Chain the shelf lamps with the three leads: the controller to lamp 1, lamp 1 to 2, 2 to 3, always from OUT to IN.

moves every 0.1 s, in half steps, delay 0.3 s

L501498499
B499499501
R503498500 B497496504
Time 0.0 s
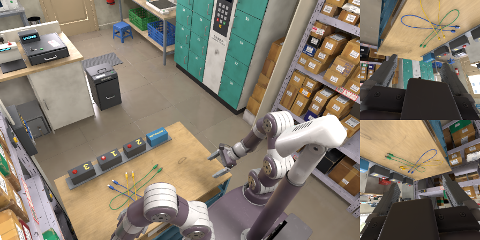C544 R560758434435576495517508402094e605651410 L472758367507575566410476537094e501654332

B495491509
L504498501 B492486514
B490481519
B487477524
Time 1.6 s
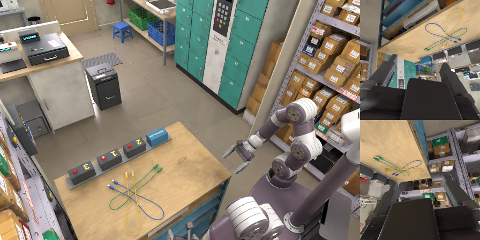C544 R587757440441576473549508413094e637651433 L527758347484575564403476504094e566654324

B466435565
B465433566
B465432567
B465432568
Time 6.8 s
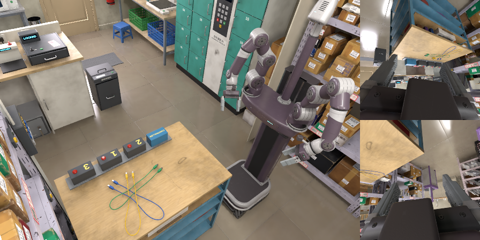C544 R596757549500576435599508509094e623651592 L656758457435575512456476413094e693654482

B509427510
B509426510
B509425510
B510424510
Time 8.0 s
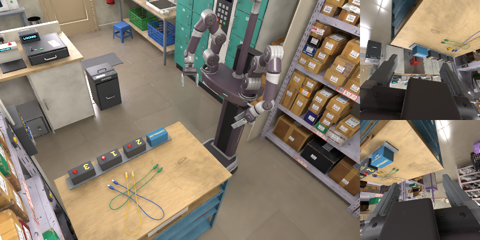C544 R531758610505576435598508517094e554651655 L599758523434575507464476410094e634654551

B509430509
B508432509
B508434509
B508437508
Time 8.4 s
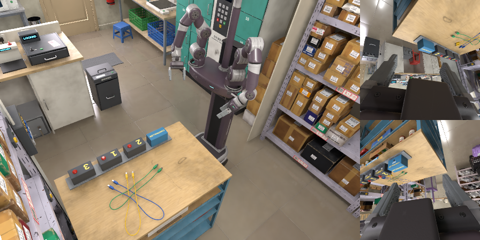C544 R508758628507576435598508520094e531651674 L578758543434575505466476409094e613654573

B507440508
B507444507
B507447507
B506451506
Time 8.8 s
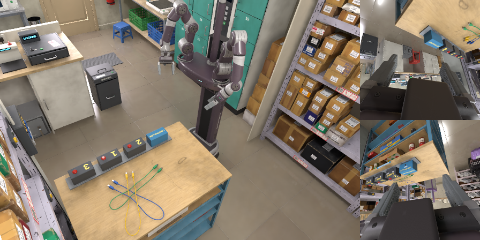C544 R486758646509576436597508523094e510651690 L559758563434575503469476408094e595654591

B505454506
B505459506
B505463505
B504467504
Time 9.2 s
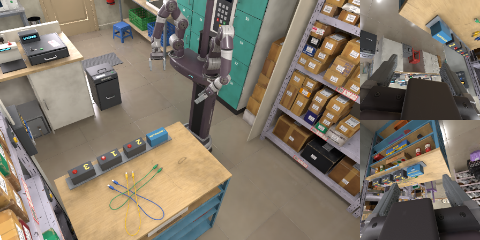C544 R472758656510576436597508524094e493651702 L546758574434575502470476408094e580654605

B503472504
B503477503
B502481502
B502486502
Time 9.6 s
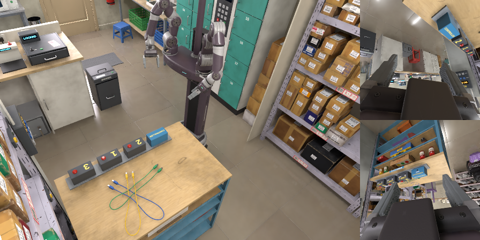C544 R461758664511576436596508526094e482651710 L536758583434575501471476407094e569654614

B501491502
hold
hold
hold
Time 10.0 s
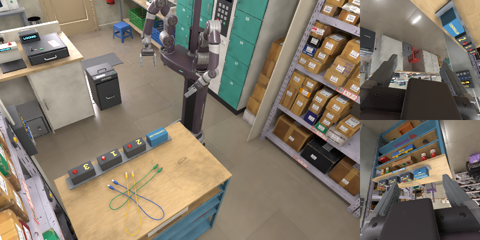C544 R456758667511576436596508526094e476651714 L532757587434575500472476407094e565654618

B501499501
B503496504
B506492510
B510488516
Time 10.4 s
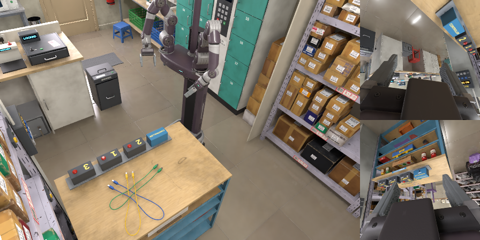C544 R457757667511576436596508527094e476651714 L533758586434575500472476407094e565654618

B515484523
B519479529
B522475534
B526471539
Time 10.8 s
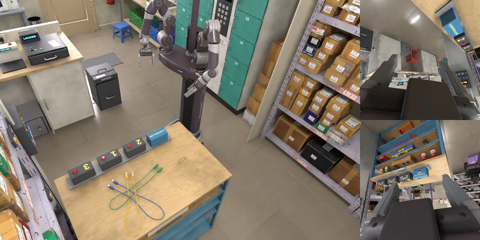C544 R452757664514576436595508531094e469651712 L531757587434575498476476406094e562654620

B530467545
B533464551
B536461555
B539458559
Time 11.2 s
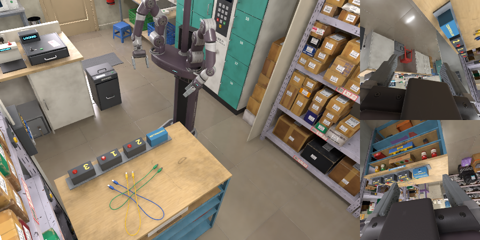C544 R441757655521576438591508541094e452651705 L528758588435575490487476404094e554654624

B542455563
B545453566
B547451569
B549449572
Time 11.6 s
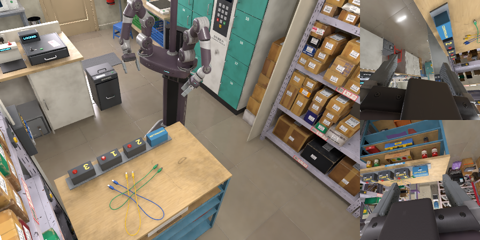C544 R425757640531576443582508556094e428651690 L523758588437575479504476403094e543654628

B550448575
B552447576
B552446577
B553445578
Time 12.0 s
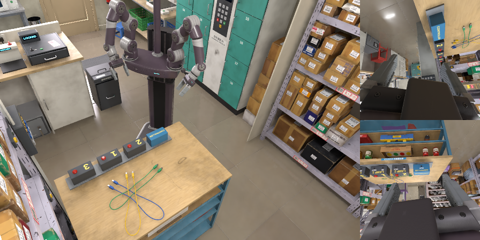C544 R408757614544576452567508574094e403651667 L515757587444575465527476407094e528654631

B553445578
B553445578
B552446577
B552447576
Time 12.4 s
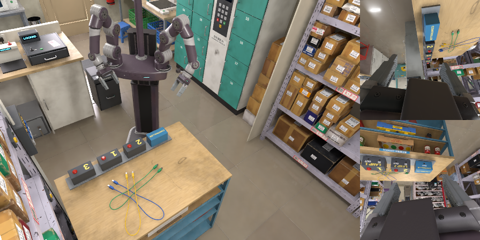C544 R398758586554576463548508587094e381651637 L509757584454575453547476415094e511654629

B550448574
B548449572
B547451569
B545453566
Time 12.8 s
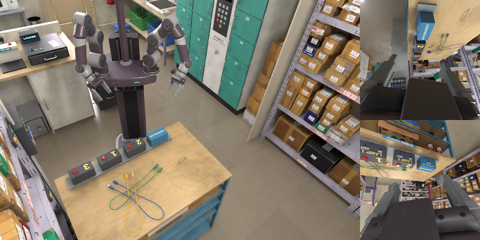C544 R395758561560576475530508595094e367651603 L504757580464575445563476426094e495654625

B542456562
B539459559
B536462554
B532464550
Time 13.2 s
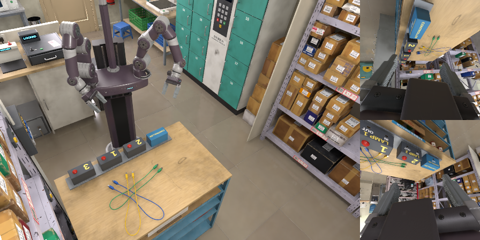C544 R397758532564576488509508599094e361651571 L499757575476575439577476441094e483654618

B529468544
B526472539
B522476533
B518479528
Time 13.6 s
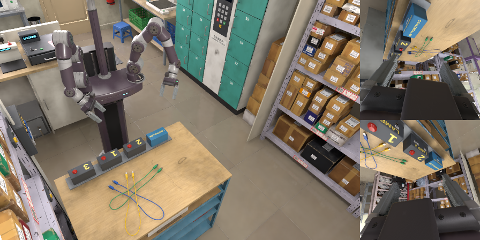C544 R402758515565576497495508600094e361651547 L497758571485575436585476453094e474654611

B514484522
B510488516
B506493510
hold
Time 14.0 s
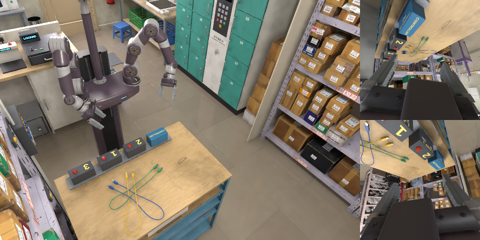C544 R406758506565576502488508599094e362651533 L497758569490575435588476459094e470654606

hold
R501500504499498501460 L501500504501502499460
R506506497493484502460 L507502498503506491460
R510512490484468502477 L514504491507512484460
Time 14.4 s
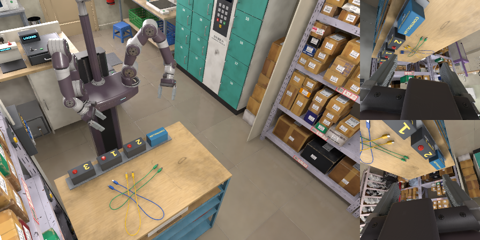C544 R407758504565576503486508599094e363651530 L496758569491575435589476460094e469654605

R514518483477454503500 L521506487511518477486
R517522480475446503500 L528508485512522473500
R521526481472442503500 L531510485512526470500
R521526481470442502500 L534510485514528469500
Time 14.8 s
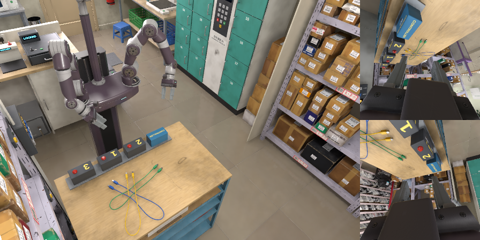C544 R410761502561578510461519590050e365653526 L500759567494580440580468450050e469654603

R521526481470442499500 L532510487512528470500
R519526480470442499500 L531510485509528470500
R519524480470442499500 L532510484509530470500
R519524480470440499500 L534508482511530472500
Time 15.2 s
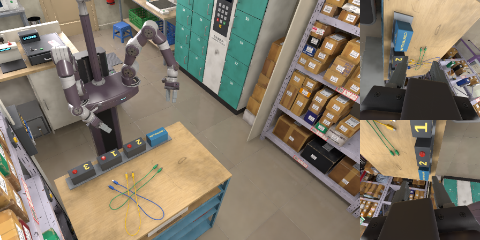C544 R415767498554582518428535560050e370657517 L508761564501585448560458432050e469654599

R521526478472440498500 L534508482509532473500
R521526478473442496500 L534508482509532473500
R521526478473442496500 L535510484508532472500
R521526478473442496500 L532508484508534474500
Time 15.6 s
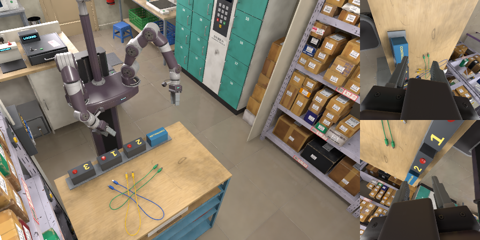C544 R419772494547586522412543521050e376662511 L514763561506588453537454419050e472656596

R521526478474440495500 L532508484508534474500
R521524478474440495500 L534508482508534474500
R521524478474440495500 L534508482508532474500
R522524477476440493500 L534506482508534474500
